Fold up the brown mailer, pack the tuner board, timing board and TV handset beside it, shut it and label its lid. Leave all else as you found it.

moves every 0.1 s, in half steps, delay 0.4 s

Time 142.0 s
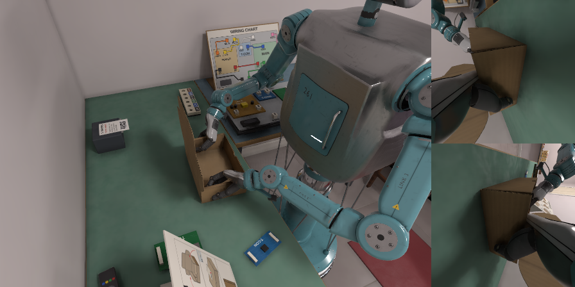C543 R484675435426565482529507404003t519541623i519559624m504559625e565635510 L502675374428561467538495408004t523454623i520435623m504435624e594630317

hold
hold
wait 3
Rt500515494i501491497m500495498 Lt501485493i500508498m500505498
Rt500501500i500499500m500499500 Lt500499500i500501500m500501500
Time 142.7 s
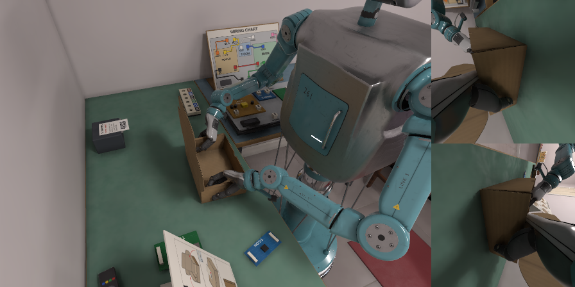C543 R484675434425564481529506405005t519540623i520560624m504559625e565634511 L502675374427560467538495408005t523455624i520435624m504434624e594630317

Rt500499500i500501500m500501500 Lt500501500i500499500m500499500
Rt500499500i499502500m500502500 Lt500501500i500498500m500498500
R502504500t500499499i500502500m500502500 Lt499501499i500498500m500498500
Rt500498499i500503500m500503500 Lt499502499i500497500m500497500
Rt499488500i500509501m500508500 Lt496513500i500491501m500492501
Rt497480501i501515501m500513500 Lt494524501i500486502m500488501
Rt497484501i501512501 Lt494521501i501489501m500491501
Rt498491501i502506500 Lt495514500m500496500
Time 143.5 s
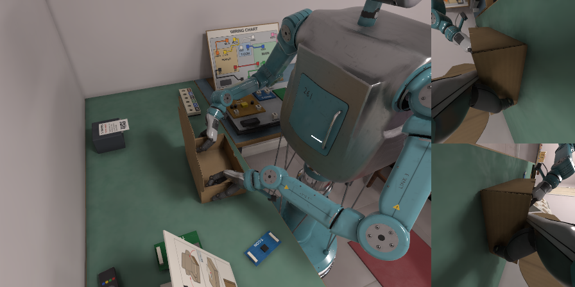C543 R484676434426564481529506405010t519537623i519562624m504562625e565634511 L502674374427560467538495408010t523457623i520432624m504432624e594630317

Ri501500500 Lt497505500i501500500m500501500
Li500502500m500503500
Rt499500500 Li500504500m500504500
Li500504500
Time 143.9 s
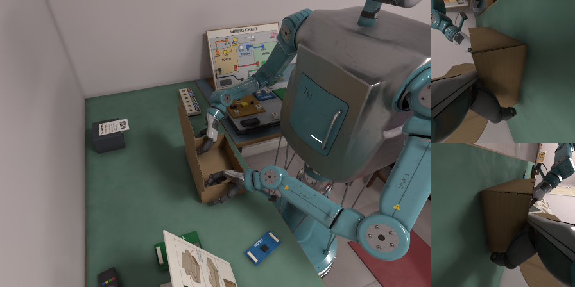C543 R484676434426565481529506405040t516520624i520576625m504574625e565634510 L502674374427560467538495408043t517479624i521420625m504421625e594631317

R500492500501500496500 L500492500503502496500i500504500
R504476501502500484500 L502476500508504485500
R508452499502502470500 L507456505516506472500
R514430500504504458500e452490500 L515434512522508459500
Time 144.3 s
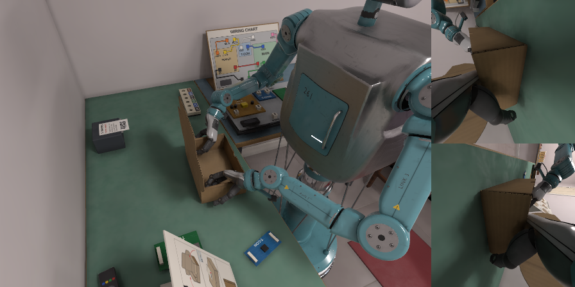C543 R484676434426565481529506405040t515520624i521574625m504575625e565634510 L502674374427560467538495408041t516481625i521423625m504425625e594631317

R516420504506506454500e442488498 L518426515524508453500
R516428504506506456500 L516430514522506455500
R512446504505504466500 L513448510517504466500
R506472501 L507474505508502483500
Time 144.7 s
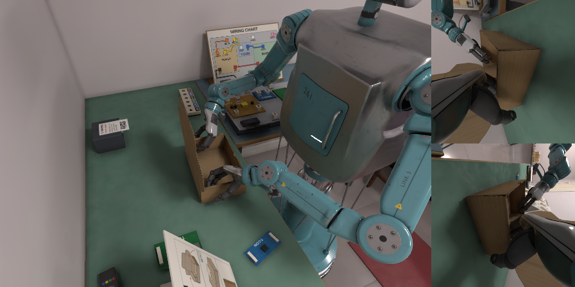C543 R487667434440578484529502404040t515520624i521574625m504575625e559633511 L504666375439575476534498406040t516481625i521425625m504426625e587621310

L502494502
R500500500
R498500500500500500500
hold
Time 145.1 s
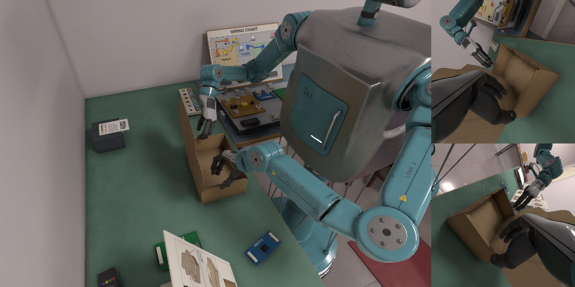C543 R490656435459591488526499403040t515520624i521574625m504575625e549630511 L507656378458590487531501405040t516481624i521425625m504426625e579610306

hold
hold
hold
hold
R501498504500504498500 L511500479504488497500t500502500i500498500m500498500
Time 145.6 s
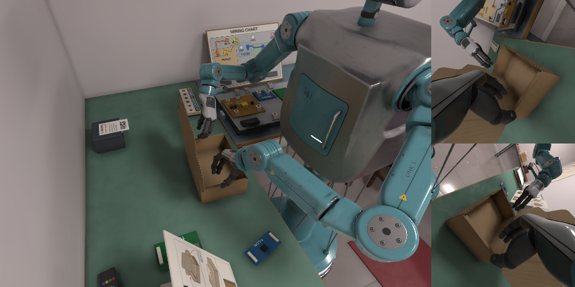C543 R490656435460591488526499403040t515520624i521574625m504575625e549630511 L507656378458590487531501405040t516481624i521425625m504426625e579610306

R501496506501510494500 L520500456511474495500t500508500i500492500m500492500
R503492508499514490500 L529502435517460492500t500513500i500487500m500487500
R503488510500516488500 L532502426519448491500t500517500i500483500m500483500
R502488516500520486500 L528504427519444491500t500519500i500482500m500482500
R502488518500524484500 L521508432519444491500t500517499i500485500m500482500
R502486518498524484500 L511510437522444489500t500513499
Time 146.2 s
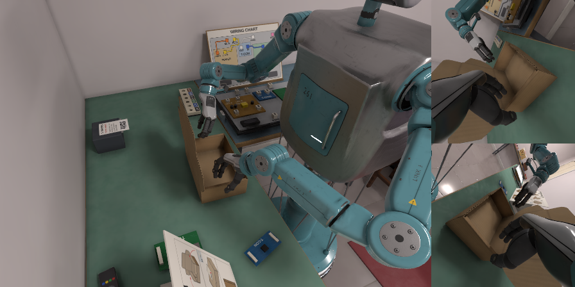C543 R490655436462592490520498402040t515520624i521574625m504575625e549630511 L511656370463592487547507412053t515487625i521419625m504419625e587611301

R502486518500524484500 L500512441522442489500i500495500
R501486520500524484500 L487512446520442489500i500497499
R501486520500524482500e502502498 L472514450519444491500
R501486520498524482500 L456516454519444491500i500499500
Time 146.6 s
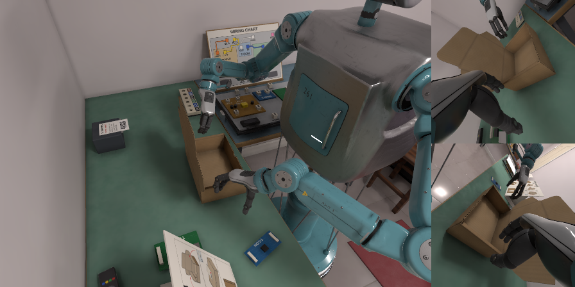C543 R491652440472596495503496400040t515520624i521574625m504575625e550630512 L516658355476596489579513440094t515508624i521399625m504398625e601614298

R502486518500524484500 L440518454519444491500
R502486518500524484500 L421518455519446491500
R502486518500524484500 L409518457519450491500
R502490516500520486500 L404516463517456492500e421504544
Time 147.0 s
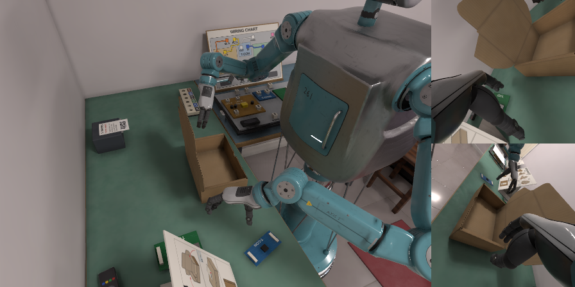C543 R492649445484599498485496401040t515520624i521574625m504575625e550630512 L511661344487599496597512480096t515511624i521399626m504396625e602618301

R500492514500518488500 L406514467513462494500e421494544
R501492510499514490500 L423510475508472497500
R501494508501510494500 L444506484504482499500
R501496504500504498500 L469502492502490500500
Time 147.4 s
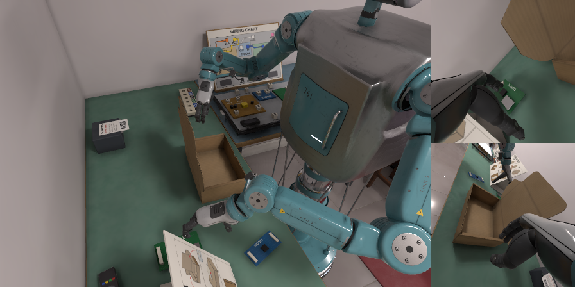C543 R493647448495600500468498405040t515520624i521574625m504575625e550629513 L493665336494600508598505519096t515511624i521396625m504396625e588622310

hold
R500500500
hold
hold
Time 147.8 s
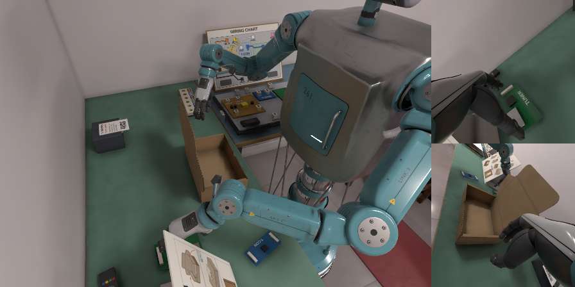C543 R493646450500600500461500408040t515520624i521574625m504575625e550629513 L481666332495599512594501534096t515511624i521396625m504396625e578620316

hold
hold
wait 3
L500520500500500498500
L500540500
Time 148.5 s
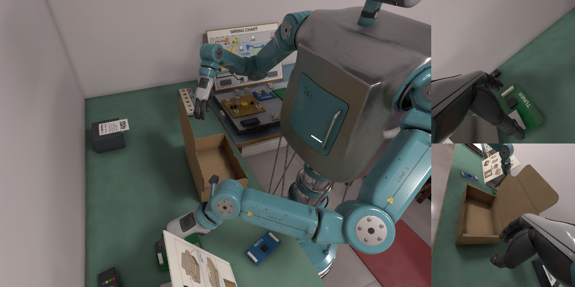C543 R493645450500600500461500408040t515520624i521574625m504575625e550629513 L481666332494599511594502534096t515511624i521396625m504396625e578620316

L500550500500500498500
L500548500500500498500
L502540500
L502528500
L500516500
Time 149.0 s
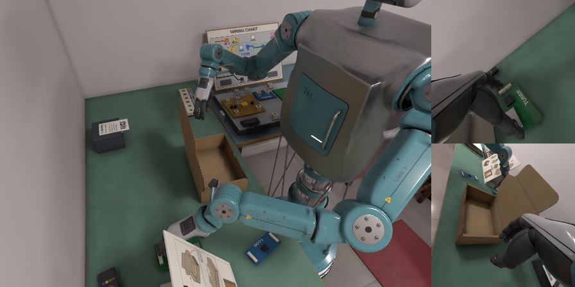C543 R493646450500600500461500408040t515520624i521574625m504575625e550629513 L481673332495599512594500534096t515511624i521396625m504396625e577622318

hold
hold
Lm501499501
L502508498501502496500m501498501
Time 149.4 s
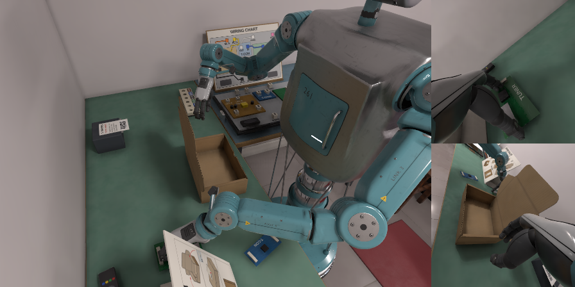C543 R493645450500600500461500408040t515520624i521574625m504575625e550629513 L481678332495599511594501534096t515511624i521396625m504396625e577623320

hold
hold
Lt500492501i500507501m500506500
L502510500t500486501i500513501m500511500
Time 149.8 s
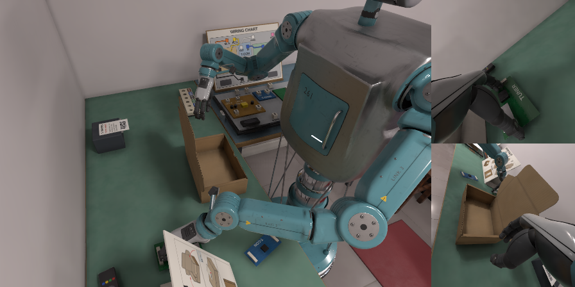C543 R493645450500600500461500408040t515520624i521574625m504575625e550629513 L481678332494599511594502534096t515511624i521396625m504397625e578623320

Lt500486500i500513500m500512500
Lt500499500i500501500m500501500
Lt500488502i500501501m500504501
Lt500475502i499511502m500508501
Lt501463500i499520502m500512501
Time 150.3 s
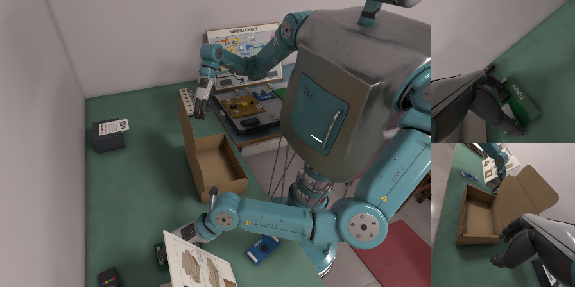C543 R493646450500600500461500408040t515520624i521574625m504575625e550629513 L480678332494599511594502533086t515504624i521406626m504400625e578623320

hold
Lt501464498i500520500m500512501
Li500521499m500508500
hold
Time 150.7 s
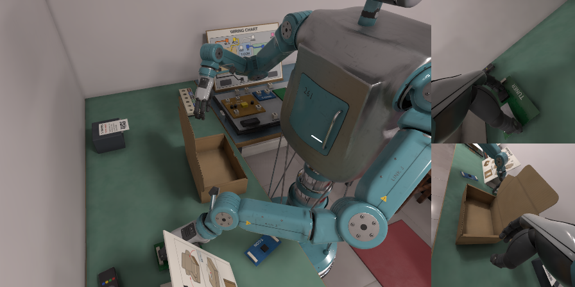C543 R493645450500600500461500408040t515520624i521574625m504575625e550629513 L481678332494599511594502533082t515501625i521408627m504401624e578623320

Lm500507501
hold
hold
hold
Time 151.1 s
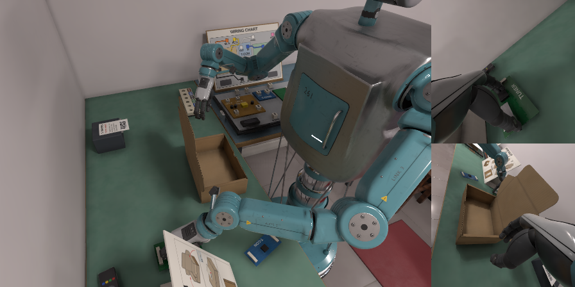C543 R493645450500600500461500408040t515520624i521574625m504575625e550629513 L481678332495599511594502533078t515500625i521408626m505407625e578623320

hold
L500506498
L500504498
L500498498
L500490498
L498480498
L498470500
L500462500
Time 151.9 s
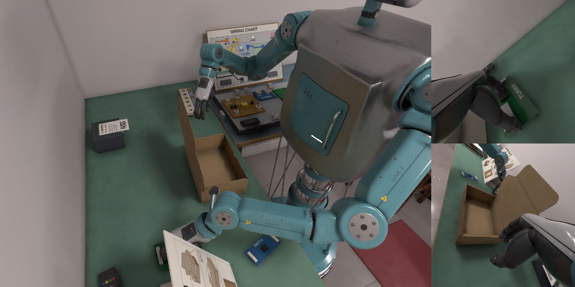C543 R493645450500600500461500408040t515520624i521574625m504575625e550629513 L481678332495599511594501533078t515499625i521407626m505406625e578623320

L500456500t503467497i499523500
L500456500
L500456500
L500466500e496486487
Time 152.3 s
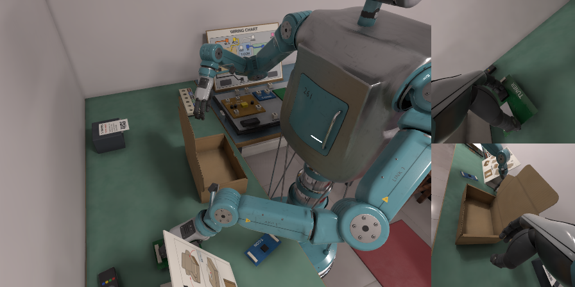C543 R493645450500600500461500408040t515520624i521574625m504575625e550629513 L481673332496599511594500533077t514498625i521406626m505406626e577622318

hold
L500498500
hold
hold
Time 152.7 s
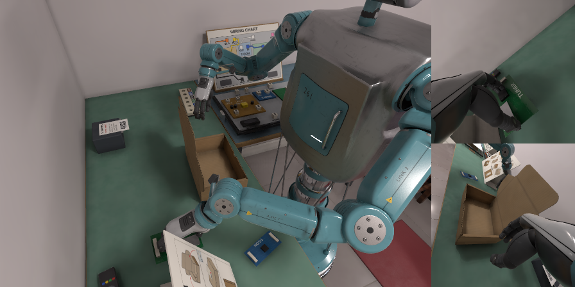C543 R493645450500600500461500408040t515520624i521574625m504575625e550629513 L481664332496599511594500533077t515498625i521406626m505405626e577619316

hold
hold
Lt504467498m499508499
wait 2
L526494501500508500500
L554490505500516500500
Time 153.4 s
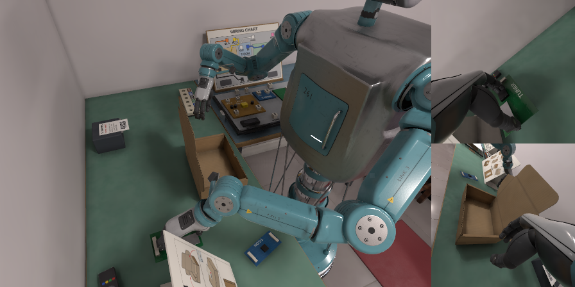C543 R493645450500600500461500408040t515520624i521574625m504575625e550629513 L481664332496599511594500533077t515498625i521406626m504406626e577619316

L580486507500526500500t501467498i500524500
L593484513500534500500
L600482522500542500500
L599482531502546498500
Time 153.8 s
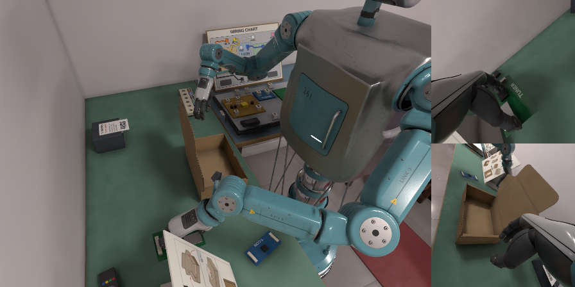C543 R493646450500600500461500408040t515520624i521574625m504575625e550629513 L486663332497599511596500528077t517498625i521406626m504406625e581620312

L591484543502552498500e556472457
L579486555500556498500t500467498m500507500
L560490567500558498500
L538492578502560498500
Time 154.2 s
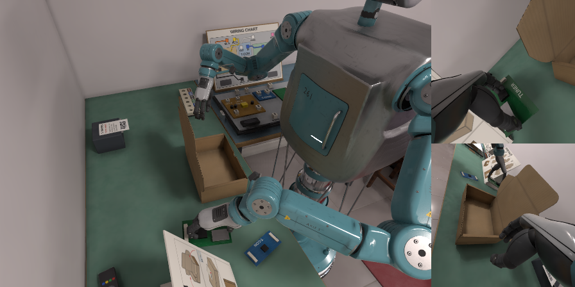C543 R493645450500600500461500408040t515520624i521574625m504575625e550629513 L506659337500599512600500500077t517499625i521406626m504406625e598618302

L517494587502560498500
L501496597500558500500
L486498601500556500500
L478498604502554498500
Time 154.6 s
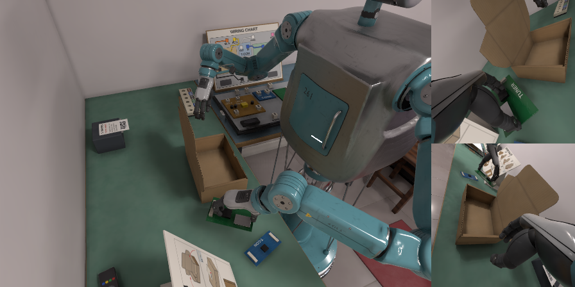C543 R493645450500600500461500408040t515520624i521574625m504575625e550629513 L520657350505599511591500459077t515499625i521406626m504406625e601614298

L472498603502550500500
L468498603500546500500
L466498600500544500500
L467496596502540500500
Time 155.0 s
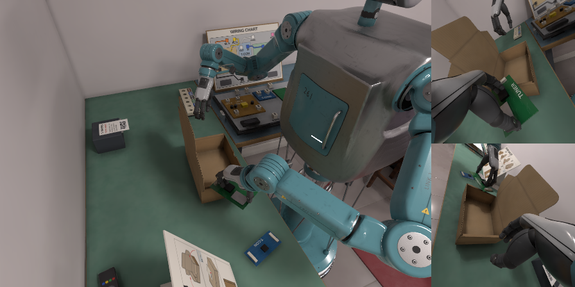C543 R493645450500600500461500408040t515520624i521574625m504575625e550629513 L518656371509599508567499426077t515499625i521406626m504406625e586616306

L475496581502532500500
L482494562500524502500
L492496533500512502500
L497498510
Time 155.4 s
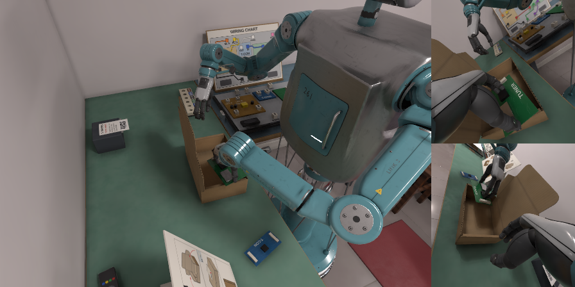C543 R493646450500600500461500408040t515520624i521574625m504575625e550629513 L511656392512599505539499408077t515499625i521406626m504406625e568616322

hold
hold
hold
hold
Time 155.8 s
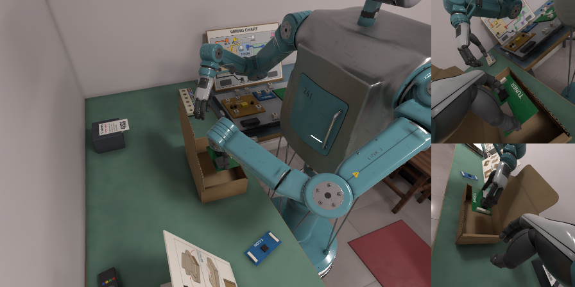C543 R493646450500600500461500408040t515520624i521574625m504575625e550629513 L509655401512599503528500404077t515499625i521406626m504406625e562614330

L500500500
hold
hold
L500500500
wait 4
L502524500
L502550500
L502568502
L502572502
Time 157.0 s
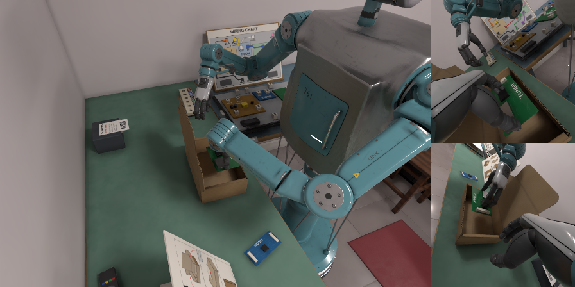C543 R493646450500600500461500408040t515520624i521574625m504575625e550629513 L509656400512599503529500404077t515499625i521406626m504406625e562614330

L502564500
L500552500
L500538500
L500528500
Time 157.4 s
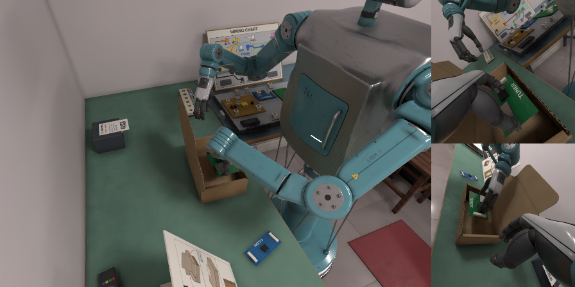C543 R493646450500600500461500408040t515520624i521574625m504575625e550629513 L509667401512599503529500404077t515499625i521406626m504406625e565619333

L500514500
hold
L500504498
hold
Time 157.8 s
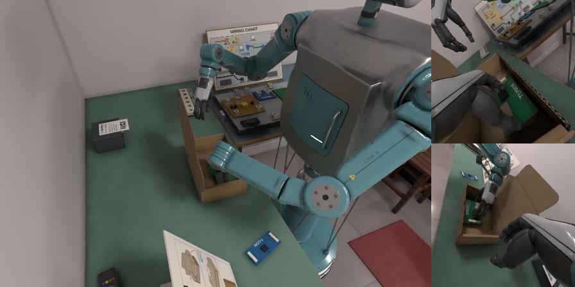C543 R493645450500600500461500408040t515520624i521574625m504575625e550629513 L509677400512599503529500404077t515499625i521406626m504406625e566622335

hold
L502504500498500498500t501483500i500512501m500504500
Lt501500500i500501500m500501500
Lt500501500i500499500m500499500
Lt500501500i500498500m500498500
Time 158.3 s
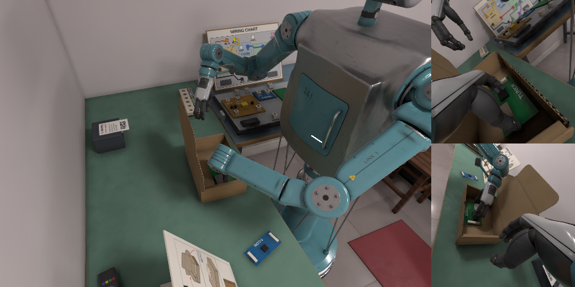C543 R493645450500600500461500408040t515520624i521574625m504575625e550629513 L509678401511599504529501404077t515499625i521406626m504406625e567622335

L500502498t500501500i500498500m500497500
Lt500502501i500497501m500496501
Lt500505500i500495500m500491501
Lt500505499m500491501
Lt500504499m500491501
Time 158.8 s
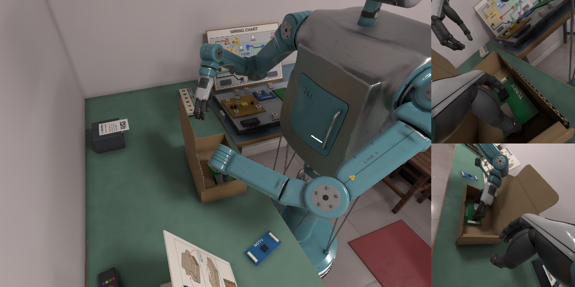C543 R493645450500600500461500408040t515520624i521574625m504575625e550629513 L509678401511599504529501404082t515502625i521404626m504405624e567622335

Li500499499m499494500
hold
Lm499498500
Lm500500501
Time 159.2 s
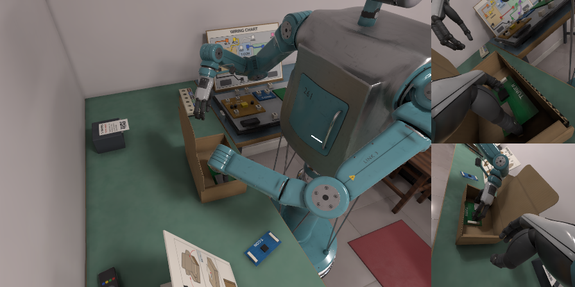C543 R493645450500600500461500408040t515520624i521574625m504575625e550629513 L509678401511599504529501404094t515507625i522399626m504397625e567622335

Li500496499m500501501
L500494500m500502501
L500478500m500502500
L500450500m500503500
L500422498e485470474
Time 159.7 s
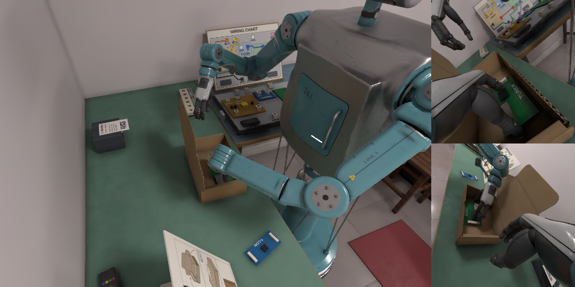C543 R493645450500600500461500408040t515520624i521574625m504575625e550629513 L509678401511599504529501404095t515508624i521402627m504394625e567622335

L500412498
L500422500
L500448500
L500476500
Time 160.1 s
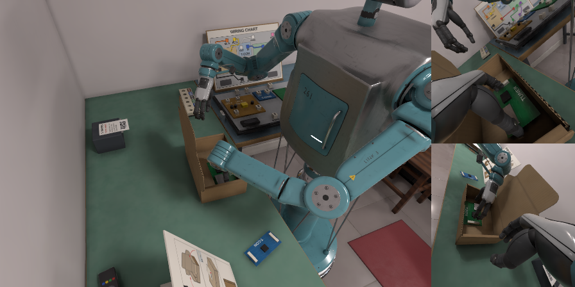C543 R493646450500600500461500408040t515520624i521574625m504575625e550629513 L509671401512599503529500404096t515508624i521398626m504397626e565619332

hold
hold
hold
hold
